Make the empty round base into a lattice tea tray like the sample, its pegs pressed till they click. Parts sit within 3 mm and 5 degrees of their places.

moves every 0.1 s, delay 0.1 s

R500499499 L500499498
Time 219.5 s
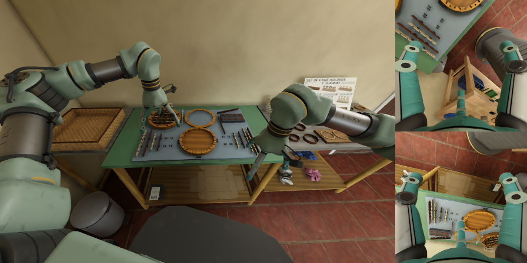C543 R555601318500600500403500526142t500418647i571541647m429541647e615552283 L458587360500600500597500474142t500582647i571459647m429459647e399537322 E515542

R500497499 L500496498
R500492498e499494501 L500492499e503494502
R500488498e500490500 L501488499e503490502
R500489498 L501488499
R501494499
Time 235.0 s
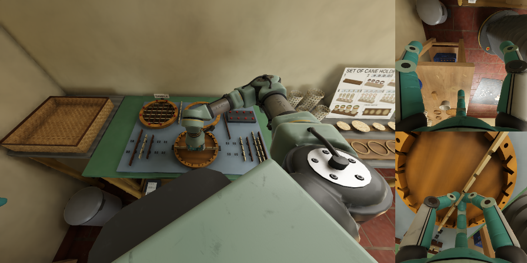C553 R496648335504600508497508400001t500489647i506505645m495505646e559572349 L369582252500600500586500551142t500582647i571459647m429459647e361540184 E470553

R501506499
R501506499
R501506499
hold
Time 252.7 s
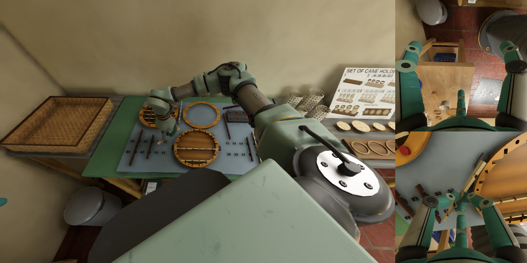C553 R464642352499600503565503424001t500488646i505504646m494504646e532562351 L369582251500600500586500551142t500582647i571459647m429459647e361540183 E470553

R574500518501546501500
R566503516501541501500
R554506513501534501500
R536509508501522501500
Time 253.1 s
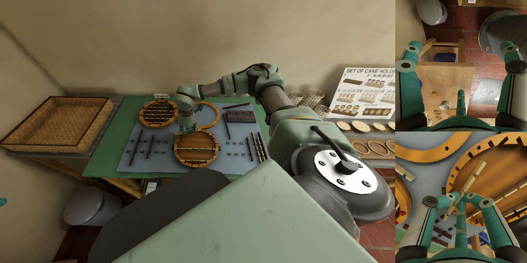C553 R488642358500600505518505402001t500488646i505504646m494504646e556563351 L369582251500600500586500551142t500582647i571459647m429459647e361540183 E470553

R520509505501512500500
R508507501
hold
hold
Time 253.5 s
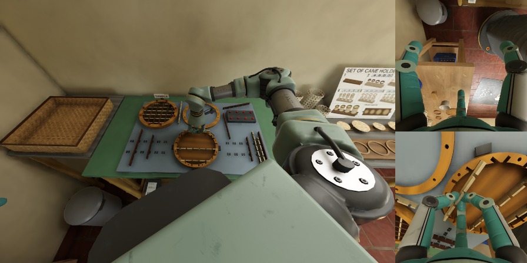C553 R497646361500600506498506400001t500488646i505504646m494504646e564565349 L369582252500600500586500551142t500582647i571459647m429459647e361540184 E470553

hold
hold
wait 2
R499499499
hold
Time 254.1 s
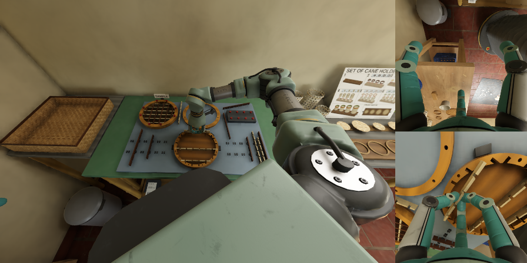C553 R497646361500600506498506400001t500488646i505504646m494504646e564566349 L369582252500600500586500551142t500582647i571459647m429459647e361540184 E470553

hold
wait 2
R501499499499500501500
R501501499497500501500
R501502499496500500500
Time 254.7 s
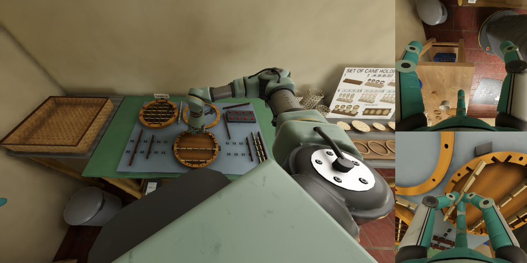C553 R497646360500600505498505400001t500488646i505504646m494504646e564566349 L369582252500600500586500551142t500582647i571459647m429459647e361540184 E470553

R501504499
R501506499
R501506499
R501506499
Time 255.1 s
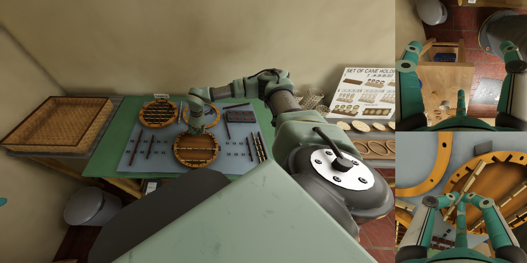C553 R497648360500600502498502400001t500488646i505504646m494504646e563567349 L369582252500600500586500551142t500582647i571459647m429459647e361540183 E470553

R501506500
R501506500
R501506500
R501505499
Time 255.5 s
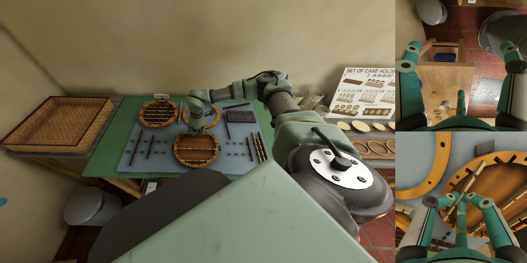C553 R497650360500600502498502400001t500488646i505504646m494504646e563568349 L369582251500600500586500551142t500582647i571459647m429459647e361540184 E470553

hold
hold
hold
hold
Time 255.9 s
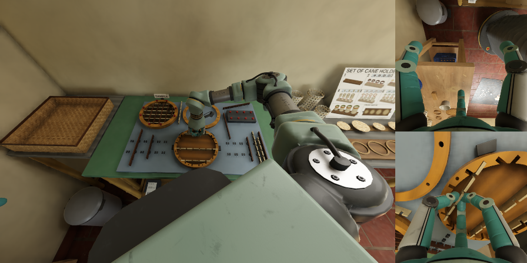C553 R497652360500600502498502400001t500488646i505504646m494504646e563569349 L369582251500600500586500551142t500582647i571459647m429459647e361540183 E470553

Rt500507497i491494495m508495495
Rt500501500i499500500m501500500
Rt500499500i501501500m499501500
Rt500497499i502501499m498501499
Rt500497499i502501499m498501499
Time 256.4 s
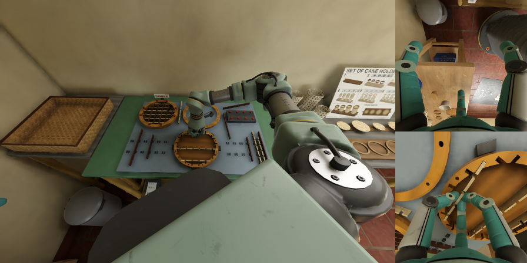C553 R497652360500600502498502400004t500487647i506505647m493505647e563569349 L369582252500600500586500551142t500582647i571459647m429459647e361540184 E470553

Rt500497500
Rt500497501
Rt500497501i501500500
R501497500t500495501i502501500m498501500
R501494500t500494501
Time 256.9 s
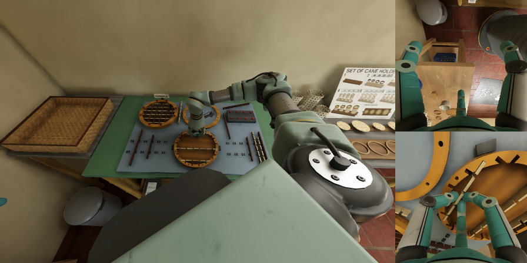C553 R497652360500600502498502400007t500486646i508506646m491506646e563569349 L369582252500600500586500551142t500582647i571459647m429459647e361540184 E470553

R501490500t500494501
R503486499
R511483494500497501500t500487501i511505501m491505501
R524481487501492501500t500482500i518510501m483509501
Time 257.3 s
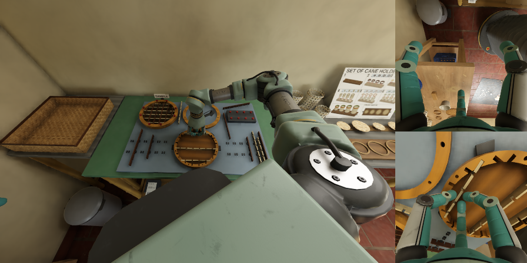C553 R497649360500600502498502400014t500480646i510507646m489507646e563568349 L369582252500600500586500551142t500582647i571459647m429459647e361540184 E470553

R541483478501486501500t500481500i522512501m479511501
R558489470502480501500t500490500i516509500
R569495464503477502500t500497500m491505500
R575498460503475502500
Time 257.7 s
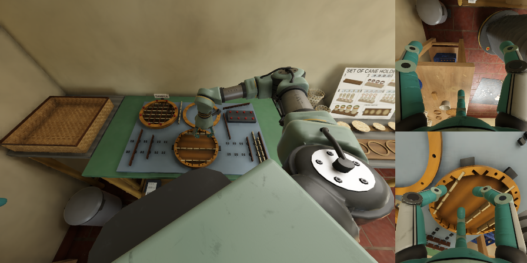C553 R508644355499600503511504401056t500461647i530518647m470517647e576563345 L369582251500600500586500551142t500582647i571459647m429459647e362540183 E470553

R577499458503474501500
R578500457503474501500
R578500456504474501500
R578500455504474501500
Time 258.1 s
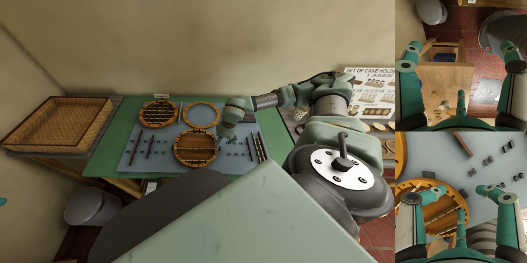C553 R533644342495600507540508409062t500461647i533520647m467519647e601560331 L369582252500600500586500551142t500582647i571459647m429459647e361540184 E470553

R578499454504474500500
R579499455504474500500e555472411
R576499455505475500500e544466408
R571499454505476500500e532463411
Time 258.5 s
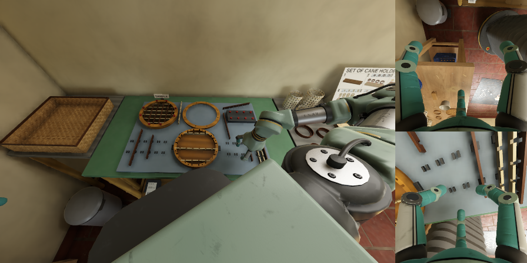C553 R559644327492599510565512425062t500461647i534520647m467519647e623552304 L369582252500600500586500551142t500582647i571459647m429459647e361540184 E470553

R558499459504479499500e520466428
R542499469503485499500
R525501482502491499500
R512505492
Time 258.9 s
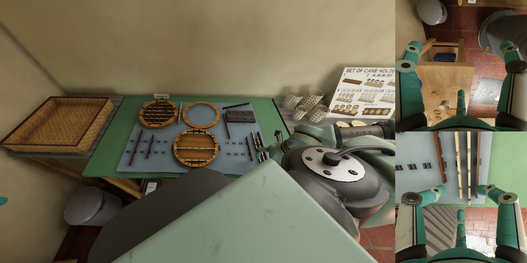C553 R579644314490599512582516444062t500461647i534520647m466519647e632541279 L369582252500600500586500551142t500582647i571459647m429459647e360540185 E470553

R505506497500498500500
hold
hold
hold
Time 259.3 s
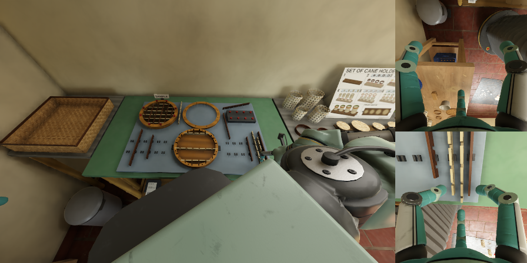C553 R583646312489599513584516448062t500461647i534520647m466519647e632540276 L369582252500600500586500551142t500582647i571459647m429459647e361540184 E470553

hold
hold
R500501500
R500504500
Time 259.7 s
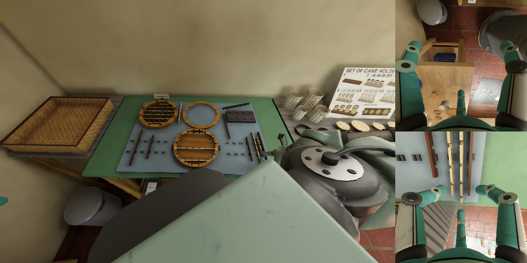C553 R583646312489599513584516448062t500461647i534520647m466519647e632540276 L369582252500600500586500551142t500582647i571459647m429459647e361540185 E470553

R500510500
R500514499
R500514499
R500511499
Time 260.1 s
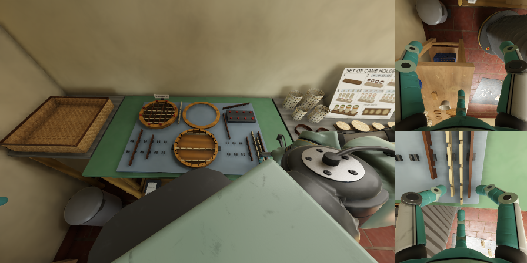C553 R583649312489599512584516448062t500461647i534520647m466519647e632542278 L369582252500600500586500551142t500582647i571459647m429459647e361540184 E470553

R500506501
R500502503500500499500
R500499509501500498500
R500498515502500498500
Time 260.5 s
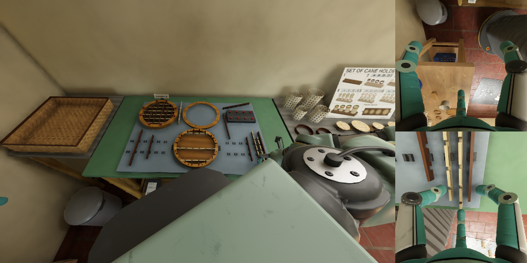C553 R582652313490599513584515448062t500461647i534520647m466519647e632544281 L369582252500600500586500551142t500582647i571459647m429459647e361540184 E470553

R500498522504500498500
R501498526504500497500
R500498529504500497500
R501497529504500497500
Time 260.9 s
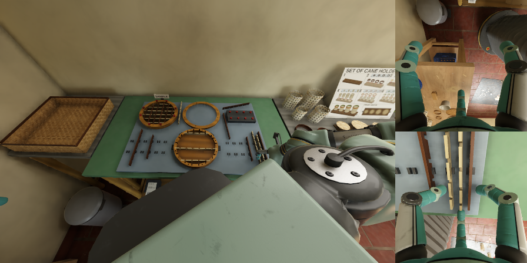C553 R583652319492598516584515448062t500461647i534520647m466519647e631545284 L369582252500600500586500551142t500582647i571459647m429459647e361540184 E470553

R500497529504500497500
R500497529505500497500
R500498530505500496500
R500498529504500496500
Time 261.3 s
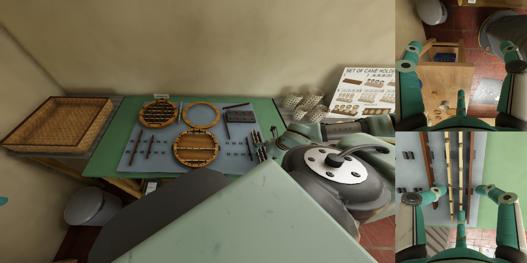C553 R583651329496598520585514449062t500461647i534520647m466519647e630547289 L369582252500600500586500551142t500582647i571459647m429459647e361540184 E470553

R501498527504500497500
R501498523503500497500
R501498516503500498500
R500498510
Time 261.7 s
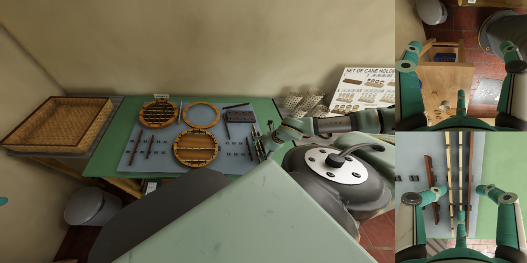C553 R583651338499597524585513449062t500461647i534520647m466519647e628549294 L369582252500600500586500551142t500582647i571459647m429459647e361540184 E470553

hold
hold
hold
R500493499
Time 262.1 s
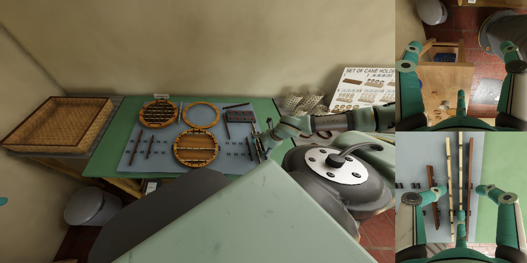C553 R583651341500597526585513450062t500461647i534520647m466519647e627549295 L369582252500600500586500551142t500582647i571459647m429459647e361540184 E470553

R500488499
R500488502499499500500
R501491508498496499500t500505500i496497500m504498500
R502496524495490497500t500512500i490494500m511494500
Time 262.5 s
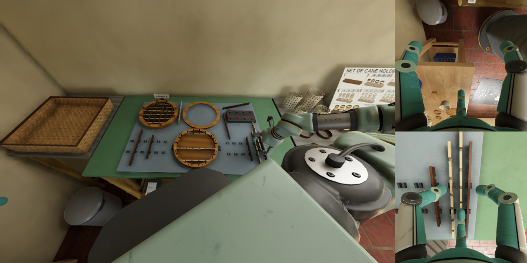C553 R583648342500597525586513450062t500461647i534520647m466519647e628548294 L369582252500600500586500551142t500582647i571459647m429459647e361540184 E470553

R503498541492483496500t500512500i489494500
R504499559488476496500t500513500i489494500m511494500
R504499569486472496500t500503499i497498499m503498499
R503498568486471498500t500505498i494496497m507496497
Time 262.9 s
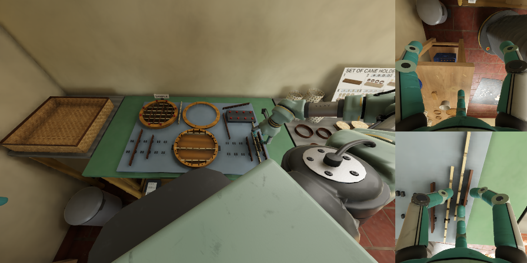C553 R584648356501599515594504467034t500476647i522513647m478513647e625550302 L369582252500600500586500551142t500582647i571459647m429459647e361540184 E470553

R501497560487474499500t500504500i497498500m503498500
R500497543491481500500t500503501
R500497526495488500500t500503501i498499501m501499501
R500498511498494500500t500502499i497498499m503498499
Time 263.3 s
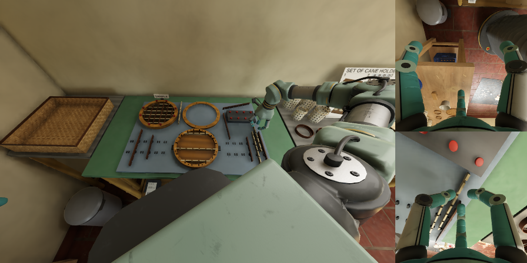C553 R585648374500600501600500494027t500479647i519511646m481511646e615556316 L369582252500600500586500551142t500582647i571459647m429459647e361540183 E470553

Rt500508497i490494496m510494496
Rt500502499i498499499m502499499
Rt500505499i495497498m505497498
Rt500496502i504502502m496502502
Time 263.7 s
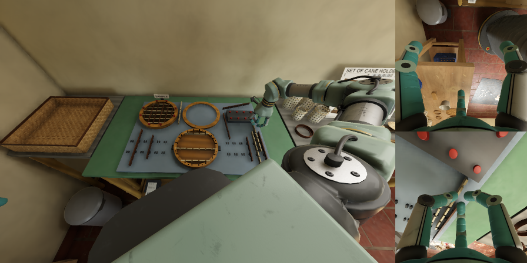C553 R585648376500600500600500497015t500484645i513508644m487508644e613557319 L369582252500600500586500551142t500582647i571459647m429459647e361540184 E470553

hold
R500500499
R500502499500499499500
R500507499
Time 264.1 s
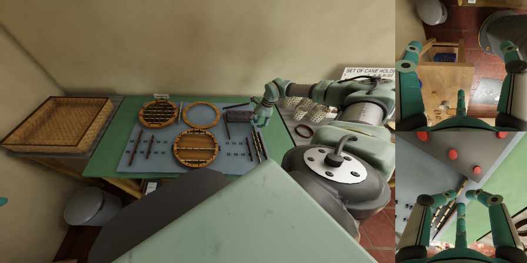C553 R585648376500600500600500497021t500481647i516509646m484509646e613557319 L369582252500600500586500551142t500582647i571459647m429459647e361540184 E470553

R500513500
R500515499t500502500i499499500m501500500
R500513499t500506497i493496497m507496497
R500507499t500505500i497498501m503498501
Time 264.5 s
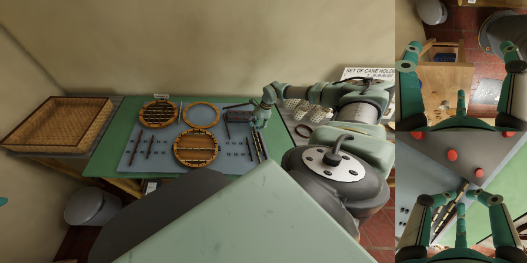C553 R585652376501600500600499498020t500482647i516509646m484509646e611558321 L369582252500600500586500551142t500582647i571459647m429459647e361540184 E470553

R500503499t500504501i497499501m502499501
Ri498499502m501499502
Rt500504500i496498500m504498500
Rt500506500i495497500
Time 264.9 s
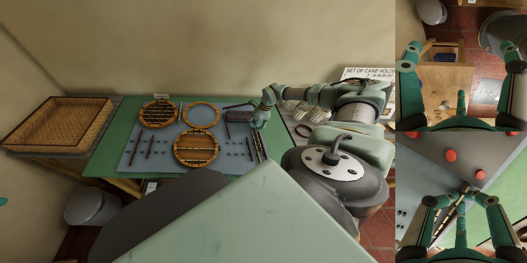C553 R585654376501600500600499498011t500487647i512507647m488507647e611559321 L369582252500600500586500551142t500582647i571459647m429459647e361540184 E470553

Rt500501500i495497500m505497500
Rt500500499i495496499m500499500
Rt500502499m501499500
Rt500510496i494495496m506496496
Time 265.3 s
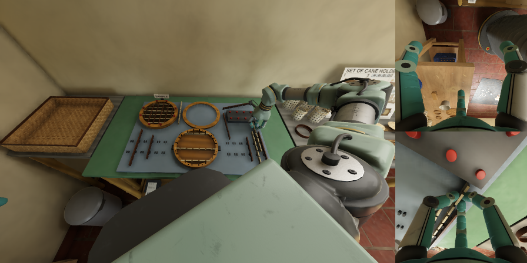C553 R585654376501600500600499498006t500487648i507505647m491506647e611559321 L369582252500600500586500551142t500582647i571459647m429459647e361540184 E470553

Rt500515493i487492490m513492491
Rt500518491i483488487m517489488
Ri485488488
R500496499
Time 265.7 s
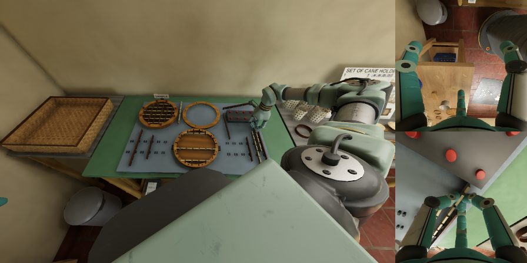C553 R585654376501600500600499498001t500490647i505505646m493505645e611559321 L369582252500600500586500551142t500582647i571459647m429459647e361540184 E470553

R500492499i486488489
R498484498500501500500
R495473496500503500500
R486469489500509500500
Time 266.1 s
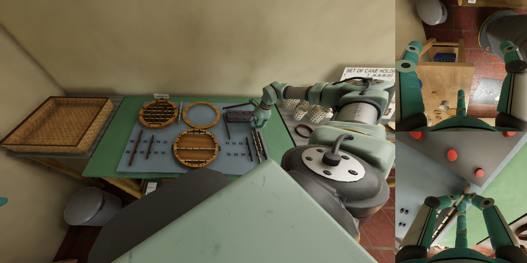C553 R584651376500600500600500498001t500490647i505505646m493505645e611558321 L369582252500600500586500551142t500582647i571459647m429459647e361540184 E470553

R473473480501517500500
R458483469501526500500
R446491461501534501500
R438496456501539501500
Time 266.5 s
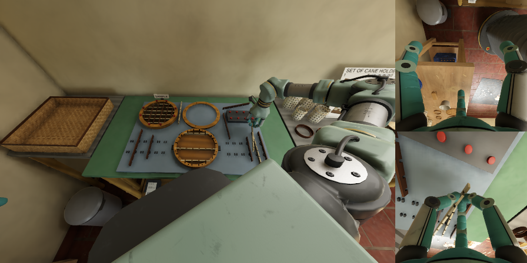C553 R575643370501600501597500477001t500490647i505505646m493505645e614556318 L369582252500600500586500551142t500582647i571459647m429459647e361540184 E470553

R434498453501541501500e489505514
R433498453501542501500e483506520
R434498453501543502500
R434498453501543502500i487488490
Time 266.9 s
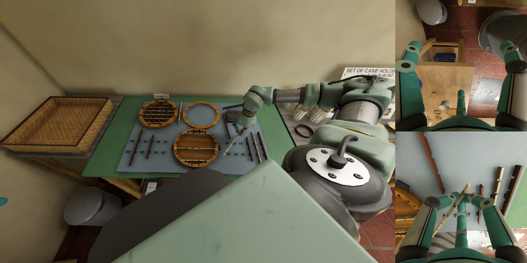C553 R553643355500600502577501436001t500490647i505505646m493505645e611557321 L369582252500600500586500551142t500582647i571459647m429459647e361540184 E470553

R434499452501543502500
R434499452501542502500
R435500453501542502500
R440500457501539502500
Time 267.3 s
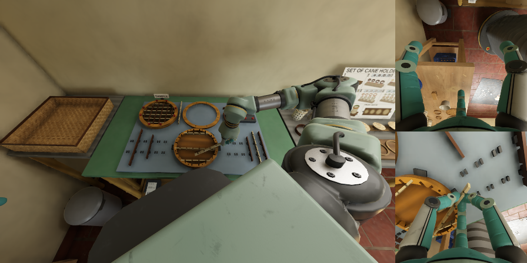C553 R531642339500600504538504407001t500490647i505505646m494505645e600562331 L369582252500600500586500551142t500582647i571459647m429459647e361540184 E470553

R449502463501534502500
R463505473501525502500
R479507483500515502500
R491507491
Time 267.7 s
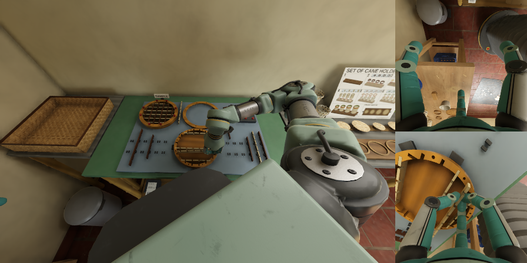C553 R515644328500600505502505400001t500490647i505505646m494505645e583572340 L369582252500600500586500551142t500582647i571459647m429459647e361540184 E470553

hold
hold
hold
hold
hold
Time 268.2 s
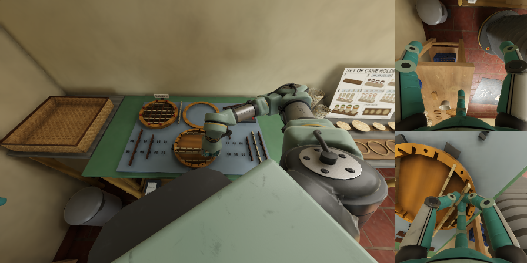C553 R513645326499600505498505400001t500490647i505505646m494505645e580575341 L369582252500600500586500551142t500582647i571459647m429459647e361540184 E470553

R501501500501501500500t500517491i488487491
R502503501
R502504501502500500500
R502504501t500516491i485489488
R501504500
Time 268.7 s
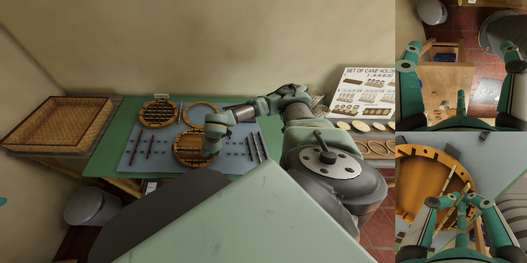C553 R513646327499600506497506400001t500490647i505505646m494505645e580575341 L369582252500600500586500551142t500582647i571459647m429459647e361540184 E470553

R501504500
R501504499e498499501
R501504499
R501503499
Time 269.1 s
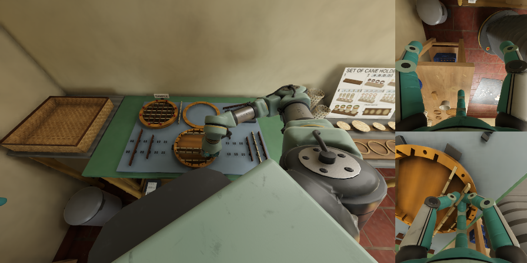C553 R513648327499600507498507400001t500490647i505505646m494505645e580576341 L369582252500600500586500551142t500582647i571459647m429459647e361540184 E470553

R501504500
R501504500
R501504499
R501502499
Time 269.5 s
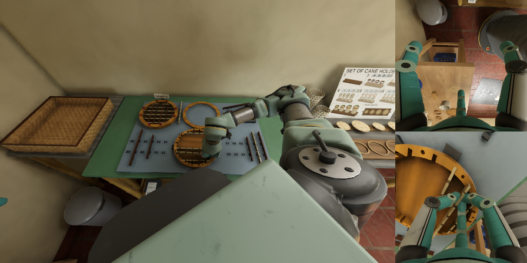C553 R513650327499600507498507400001t500490647i505505646m494505645e580576341 L369582252500600500586500551142t500582647i571459647m429459647e361540184 E470553

hold
hold
R501496499
R501493499
R501489500500499499500
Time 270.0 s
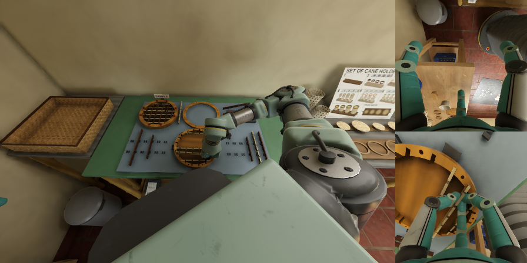C553 R513650327499600507498507400001t500490647i505505646m494505645e580577341 L369582252500600500586500551142t500582647i571459647m429459647e361540184 E470553

R500487500500499497500
R500490500500499496500
R499494499500500495500
R500498499500500496500
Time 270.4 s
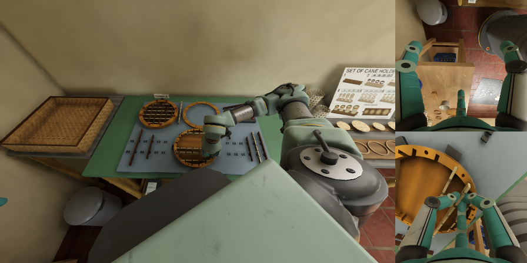C553 R513647327501600507499507400001t500490647i505505646m494505645e579575342 L369582252500600500586500551142t500582647i571459647m429459647e361540184 E470553

hold
hold
hold
hold
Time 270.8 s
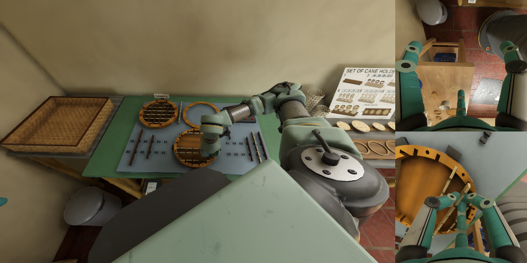C553 R513647327505600507499507400001t500490647i505505646m494505645e576575343 L369582252500600500586500551142t500582647i571459647m429459647e361540184 E470553

R502500499500500503500
R502501499500500505500
R503503499500500505500
R502503499
R501504500
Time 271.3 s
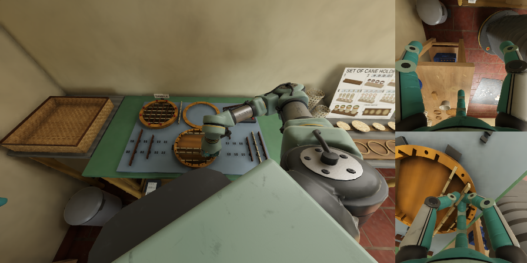C553 R513647327501600507499507400001t500490647i505505646m494505645e579575342 L369582252500600500586500551142t500582647i571459647m429459647e361540184 E470553

R500504500
R500504500
R501504499
R501503499
